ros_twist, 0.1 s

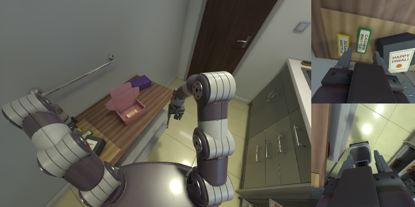R 440 -128 141, 1 0 -100, 0 -100 0, 64. L 349 525 105, 0 -1 -100, -59 -81 0, 64. Base. Head 0 48. Camera 20 2 756, 67 0 -74, 0 -100 0

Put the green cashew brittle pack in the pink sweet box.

right_twist: {linear: {x: 0.003, y: 0.000, z: -0.002}, angular: {x: 0.00, y: 0.00, z: 0.00}}
right_gripper: {position: 0.064}
left_twist: {linear: {x: 0.004, y: -0.003, z: -0.140}, angular: {x: 0.00, y: 0.00, z: -0.05}}
left_gripper: {position: 0.064}
cmd_vel: {linear: {x: 0.000, y: 0.000}, angular: {z: 0.00}}
head: {pan: 0.00, tilt: 0.00}
